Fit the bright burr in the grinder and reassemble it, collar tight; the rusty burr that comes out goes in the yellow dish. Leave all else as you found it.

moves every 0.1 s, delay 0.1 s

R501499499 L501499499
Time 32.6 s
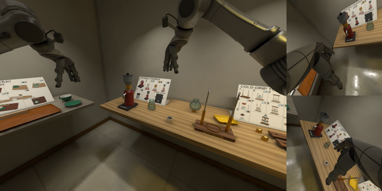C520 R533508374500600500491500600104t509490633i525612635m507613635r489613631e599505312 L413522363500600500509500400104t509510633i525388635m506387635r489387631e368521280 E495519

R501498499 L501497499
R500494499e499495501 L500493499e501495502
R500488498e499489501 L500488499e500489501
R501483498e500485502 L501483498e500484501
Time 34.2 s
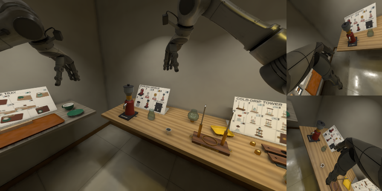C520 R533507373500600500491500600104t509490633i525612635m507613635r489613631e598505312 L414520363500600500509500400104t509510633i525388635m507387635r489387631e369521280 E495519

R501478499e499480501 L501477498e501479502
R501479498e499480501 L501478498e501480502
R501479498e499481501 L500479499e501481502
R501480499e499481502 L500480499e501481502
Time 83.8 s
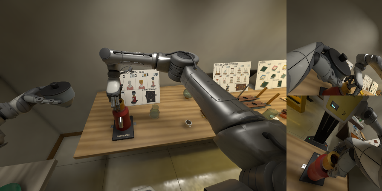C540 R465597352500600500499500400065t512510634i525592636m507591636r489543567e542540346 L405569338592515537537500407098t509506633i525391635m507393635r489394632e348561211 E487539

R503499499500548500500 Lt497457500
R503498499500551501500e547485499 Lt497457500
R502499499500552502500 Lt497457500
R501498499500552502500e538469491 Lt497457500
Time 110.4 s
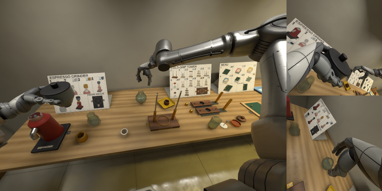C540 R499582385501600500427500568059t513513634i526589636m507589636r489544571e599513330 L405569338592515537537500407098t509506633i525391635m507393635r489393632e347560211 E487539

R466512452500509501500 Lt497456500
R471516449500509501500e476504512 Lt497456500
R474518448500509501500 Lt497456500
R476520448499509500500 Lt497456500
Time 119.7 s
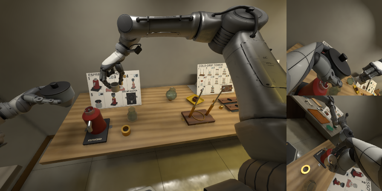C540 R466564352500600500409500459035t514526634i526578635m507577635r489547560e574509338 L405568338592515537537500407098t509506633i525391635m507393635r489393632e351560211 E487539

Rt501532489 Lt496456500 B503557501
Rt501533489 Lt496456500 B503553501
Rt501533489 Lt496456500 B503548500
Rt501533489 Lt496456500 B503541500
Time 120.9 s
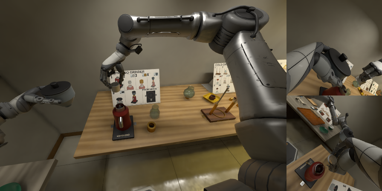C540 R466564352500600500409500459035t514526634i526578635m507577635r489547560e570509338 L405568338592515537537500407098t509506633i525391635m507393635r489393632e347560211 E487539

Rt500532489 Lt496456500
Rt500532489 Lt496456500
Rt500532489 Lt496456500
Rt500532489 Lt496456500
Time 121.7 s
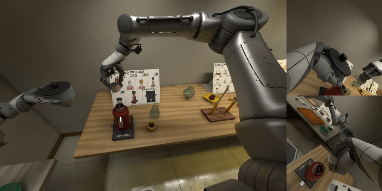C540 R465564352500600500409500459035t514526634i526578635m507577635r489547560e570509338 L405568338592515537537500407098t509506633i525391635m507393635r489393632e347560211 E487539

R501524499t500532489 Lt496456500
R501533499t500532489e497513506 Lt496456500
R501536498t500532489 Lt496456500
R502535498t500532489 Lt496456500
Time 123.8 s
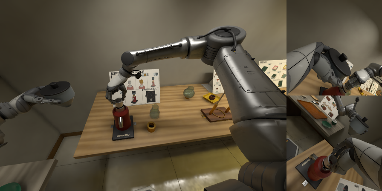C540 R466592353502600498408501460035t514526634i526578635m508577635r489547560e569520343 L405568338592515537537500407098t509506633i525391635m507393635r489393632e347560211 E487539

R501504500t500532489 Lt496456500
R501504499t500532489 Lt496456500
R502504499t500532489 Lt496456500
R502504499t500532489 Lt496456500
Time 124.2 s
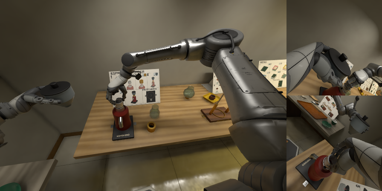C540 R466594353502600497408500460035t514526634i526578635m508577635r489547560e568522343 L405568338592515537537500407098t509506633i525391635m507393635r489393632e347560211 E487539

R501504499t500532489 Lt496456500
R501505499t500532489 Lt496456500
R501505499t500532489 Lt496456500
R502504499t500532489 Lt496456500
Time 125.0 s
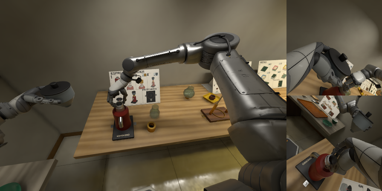C540 R466599353501600497408500460035t514526634i526578635m508577635r489547560e568525344 L405568338592515537537500407098t509506633i525391635m507393635r489393632e347560211 E487539

R502503499t500532489 Lt496456500
R502502499500500499500t500532489 Lt496456500
R501499499500500500500t500533488 Lt496456500
R502499499500500500500t500534488i497481495 Lt496456500
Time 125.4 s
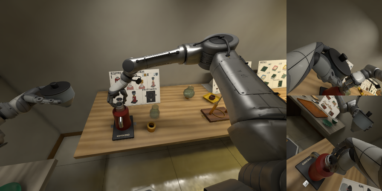C540 R466599353501600497408500460035t514525634i526577635m507576635r489547560e568525344 L405568338592515537537500407098t509506633i525391635m507393635r489393632e347560211 E487539

R502499499t500534488 Lt496456500
Rt500534488 Lt496456500
Rt500534488 Lt496456500
Rt500534488 Lt496456500
Rt500532489i497482495 Lt496456500
R501500499500500499500t499516496i499491498m500493498 Lt496456500
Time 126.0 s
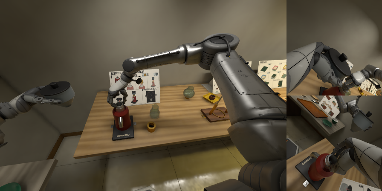C540 R466599353501600497408500460035t514525634i526578635m507577635r489547560e568525344 L405568338592515537537500407098t509506633i525391635m507393635r489393632e347560211 E487539

Rt500499500i501500500m500499500 Lt496456500
Ri500501500m500501500 Lt496456500
R502500499 Lt496456500
Rt500501500i499501500m500501500 Lt496456500
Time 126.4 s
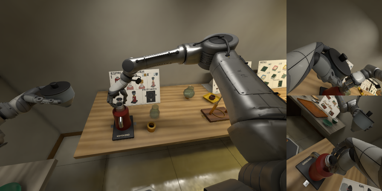C540 R466599353502600497408501460039t514523634i527579635m507578635r489547560e568525344 L405568338592515537537500407098t509506633i525391635m507393635r489393632e347560211 E487539

Rt500499500i500501500m500501500 Lt496456500
Rt499495500i500505500m500505500r500499501 Lt496456500
Rt499493500i500507500m500508500r500498505 Lt496456500
Rt499495500i499505500m500505500r500497507 Lt496456500
Rt500499500i499500500m499500500r500497507 Lt496456500
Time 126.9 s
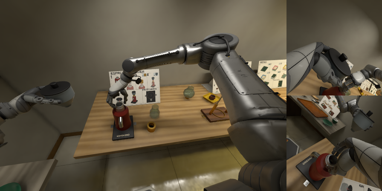C540 R466599353502600497408501460051t513518634i526585636m507585635r489545563e568525344 L405568338592515537537500407098t509506633i525391635m507393635r489393632e347560211 E487539

R501492499501500501500t500498500i500501500m499501500r500499506 Lt496456500
R501480499503500501500t499495500i500505500m500505500 Lt496456500
R509473497503500501500t499492500i500509500m500509500 Lt496456500
R521473495t499491500i500509500m500509500r500500501 Lt496456500
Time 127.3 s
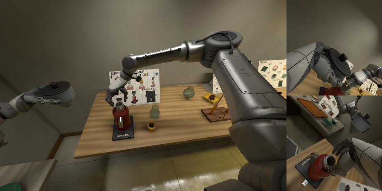C540 R466594353501600500408501460059t513514634i526589636m507588635r489544570e569523343 L405568338592515537537500407098t509506633i525391635m507393635r489393632e347560211 E487539

R537483493500499500500i500505500e531492491 Lt496456500
R551497492e542497488 Lt496456500
R556512491500498500500e546505487 Lt496456500
R555525491e542512488 Lt496456500
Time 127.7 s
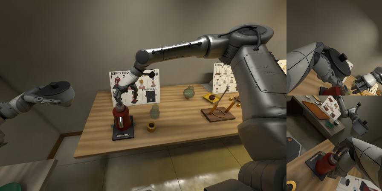C540 R483589350501600501409501459073t511507634i526596636m507595635r489544571e583519339 L405568338592515537537500407098t509506633i525391635m507393635r489393632e347560211 E487539

R550535492499499500500e537517489 Lt496456500
R545542492499499499500e531521491 Lt496456500
R540546493499499499500e526523493 Lt496456500
R537548493499498500500e522523494 Lt496456500
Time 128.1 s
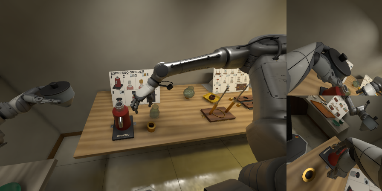C540 R503605347501600500410501457073t511506634i526596636m507595635r489544571e601525334 L405568338592515537537500407098t509506633i525391635m507393635r489393632e347560211 E487539

R530547494 Lt496456500
R521544496 Lt496456500
R511535497 Lt496456500
R505525498 Lt496456500
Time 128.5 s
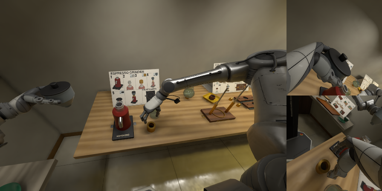C540 R514626345500600499410500456073t511506634i526596636m507595635r489544571e608535332 L405568338592515537537500407098t509506633i525391635m507393635r489393632e347560211 E487539

R501514499 Lt496456500
R501505499 Lt496456500
R501500499501500500500 Lt496456500
R501499499 Lt496456500
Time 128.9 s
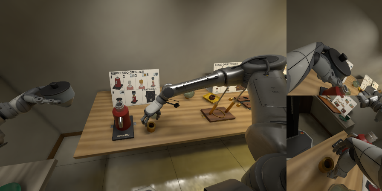C540 R515631345501600500410500456073t511506634i526596636m507595635r489544571e608539333 L405568338592515537537500407098t509506633i525391635m507393635r489393632e347560211 E487539

Lt496456500
Lt496456500
Lt496456500
R501505499e495500503 Lt496456500
R501514500t500507500i500497500m500496500r500500499e493505505 Lt496456500
R501519500t500501500i500499500m500498500r500500501e495513505 Lt496456500
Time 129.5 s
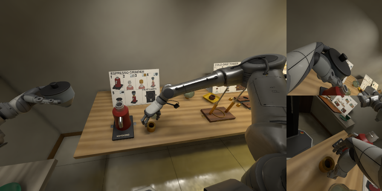C540 R515633345501600500410501456073t511507634i526596636m507595635r489544571e607539333 L405568338592515537537500407098t509506633i525391635m507393635r489393632e347560211 E487539

R501521499t500505500i500498500m500497500r500499500e495516505 Lt496456500
R501520499t501514499i500492500m500492499r500500498e496515504 Lt496456500
R501518499t500502500i500497500m500497500r500501500e495513504 Lt496456500
R500512499t500499500r500500501e496508503 Lt496456500
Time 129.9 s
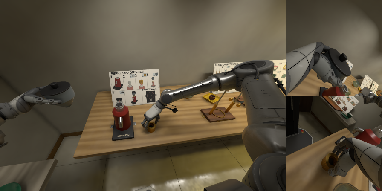C540 R515642346501600500410501456056t513516634i526589636m507589635r489543570e606545334 L405569338592515537537500407098t509506633i525391635m507393635r489393632e347561211 E487539

R500505499i500499500m500500501e497504502 Lt496456500
Rm500499500e500502500 Lt496456500
Lt496456500
Lt496456500
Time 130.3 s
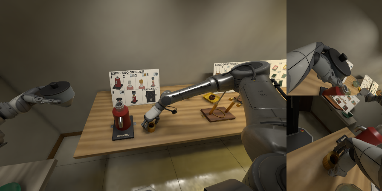C540 R515644346501600500410501456059t512513634i525588636m507589635r489543572e605546335 L405568338592515537537500407098t509506633i525391635m507393635r489393632e347560211 E487539

Rt501503500i500497500m500496500 Lt496456500
Rt501504500i500495500m500495500 Lt495456500
Rt501505500i500495500m500495500 Lt495456500
Rt500507499m500497499r500500499 Lt495456500
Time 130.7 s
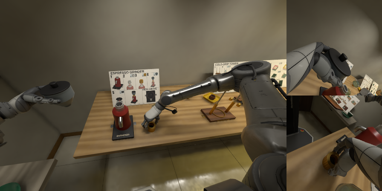C540 R515644346501600500410501456055t513515634i526586636m507585636r489543572e605546335 L405568338592515537537500407098t509506633i525391635m507393635r489393632e347560211 E487539

Rt501522497i499491499m500491498r500500497 Lt495456500
Rt503535491i498484497m500485495 Lt495456500
R501492499t503537490i498482496m500483495r500500497 Lt495456500
R501482499t503538490i498480496m499480495r500500497 Lt495456500
R500471499500498501500t503537490i498479496r500500497e503485497 Lt495456500
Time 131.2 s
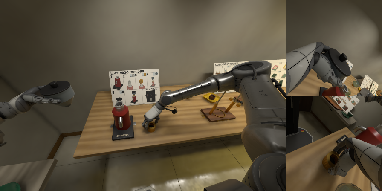C540 R515643346501600500410501456051t513518634i526585635m507585635r489543568e605545335 L405568338592515537537500407098t509506633i525391635m507393635r489393632e347560211 E487539

R499464500500495501500t503537489r500500497 Lt495456500
R496457500500491500500t503537489i498480496r500501497 Lt495456500
R490450501500488499500t503536490i499481497m500482495r500501497 Lt495456500
R483446502499483499500t503534491i499482497m500483495r500501497e481482508 Lt495456500
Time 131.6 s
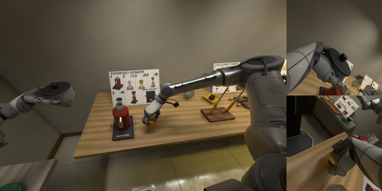C540 R514629346500600500414500449051t513517634i525585635m506584635r489544564e607539333 L405569338592515537537500407098t509506633i525391635m507393635r489393632e347561211 E487539

R476447503499478500500t502533491e469484514 Lt495456500
R470449504500476500500t502532492i498483497m500484495r500501498e461487517 Lt495456500
R467451504500475500500t502531493i498484497m500485496e455489518 Lt495456500
R464453504499474500500t502530493r500502499e448490518 Lt495456500
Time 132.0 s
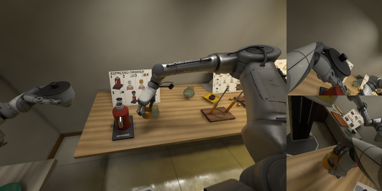C540 R504606347500600501432500426051t513517634i526585635m507584635r489545561e596531337 L405568338592515537537500407098t509506633i525391635m507393635r489393632e347560211 E487539

R460457504499473499500t502530493e440492517 Lt495456500
R455464505500474499500t502530493e432495515 Lt495456500
R450471506500476500500t502530493e426497511 Lt495456500
R450481506500478500500t502530493e425501506 Lt495456500
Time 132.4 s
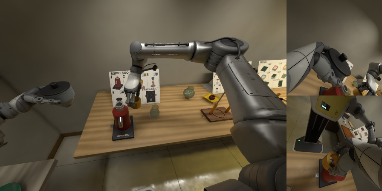C540 R487588350500600500466500406051t513517634i526585635m507584635r489547560e572527344 L405568338592515537537500407098t509506633i525391635m507393635r489393632e347560211 E487539

R452490505500479500500t502530493e426506501 Lt495456500
R464501503501483500500t502530493 Lt495456500
R480513501501490500500t502530493 Lt495456500
R494517500t502530493 Lt495456500
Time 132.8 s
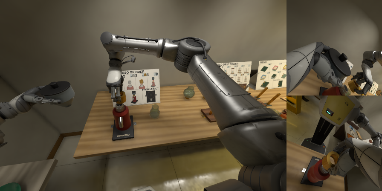C540 R468583352500600499495499400051t513517634i526585635m507584635r489547560e545529345 L405568338592515537537500407098t509506633i525391635m507393635r489393632e348560211 E487539

R500514499t502530493 Lt495456500
R501508499t502530493 Lt495456500
R501503499t502530493 Lt495456500
Rt502530493 Lt495456500
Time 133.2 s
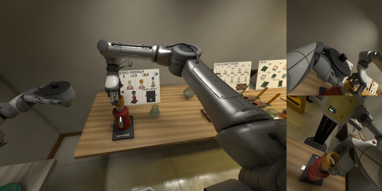C540 R465590352500600500498500400051t513517634i526585635m507584635r489547560e541533345 L405568338592515537537500407098t509506633i525391635m507393635r489393632e347560211 E487539

Rt502530493 Lt495456500
Rt502530493 Lt495456500
Rt502530493 Lt495456500
Rt502530493 Lt495456500
Rt502530493 Lt495456500
Rt502530493 Lt495456500
R501499498t502530493 Lt495456500
Rt502530493 Lt495456500
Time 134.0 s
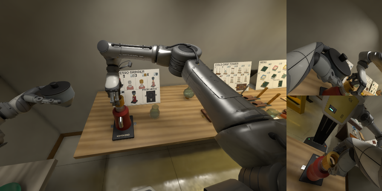C540 R465590352500600500498500400051t513517634i526585635m507584635r489547560e541533345 L405568338592515537537500407098t509506633i525391635m507393635r489393632e348560211 E487539

R501500499t502530493 Lt495456500
R501502499t502530493 Lt495456500
R501504499t502530493 Lt495456500
R501505499t502530493 Lt495456500
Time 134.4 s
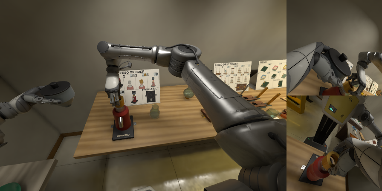C540 R465591352500600500498500400051t513517634i526585635m507584635r489547560e541534345 L405568338592515537537500407098t509506633i525391635m507393635r489393632e348560211 E487539

R501504499t502530493 Lt495456500
R502504499t502530493e496501500 Lt495456500
R502504499t502530493 Lt495456500
R501504499t502530493 Lt495456500
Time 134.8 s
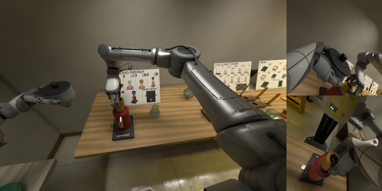C540 R465594352500600500498500400051t513517634i526585635m507584635r489547560e541535346 L405568338592515537537500407098t509506633i525391635m507393635r489393632e348560211 E487539

R501504499t502530493 Lt495456500
R502504499t502530493 Lt495456500
R502504499t502530493 Lt495456500
Rt502530493 Lt495456500
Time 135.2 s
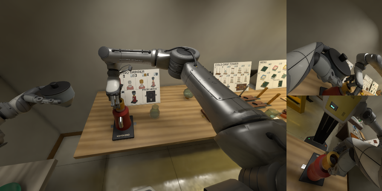C540 R465596352500600500498500400051t513517634i526585635m507584635r489547560e541536346 L405568338592515537537500407098t509506633i525391635m507393635r489393632e348560211 E487539

R501502499t502531493m499484496 Lt495456500
Rt502532492 Lt495456500
R501499499t502532492i498483497 Lt495456500
Rt502532492 Lt495456500
Rt502532492 Lt495456500
Rt502532492 Lt495456500
